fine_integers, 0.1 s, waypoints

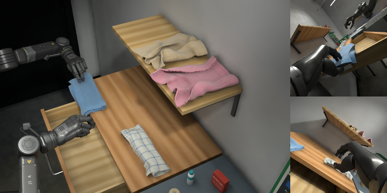R 501 -126 901, 69 13 -71, 70 12 71, 22, tips 15 28 124, 23 65 125, 6 66 126, -10 40 66, -21 39 59. L 591 294 787, 10 -66 -74, -10 74 -67, 27, tips 15 -25 125, 24 -67 126, 6 -68 126, -10 -40 66, -21 -39 60. Base. Camera 348 -911 1771, 32 66 -68, 89 -45 -1
50064,-12572,90098,16233,19356,8097,2234,1506,2820,12429,2349,6543,12519,599,6563,12569,-995,4028,6611,-2147,3887,5934,59074,29382,78652,-2048,28766,-11040,2692,1518,-2517,12460,2419,-6663,12608,647,-6755,12593,-982,-4024,6614,-2142,-3888,5957,0,0,0

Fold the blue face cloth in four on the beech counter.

50067,-12565,90098,16190,19333,8110,2338,1459,2742,12430,2350,6524,12514,595,6521,12566,-1010,4087,6454,-2125,3888,5948,59066,29110,79050,-2110,28732,-11105,1299,1516,-3178,12376,2329,-5697,12521,649,-5898,12502,-1000,-4083,6462,-2101,-3924,5891,-13,11,1
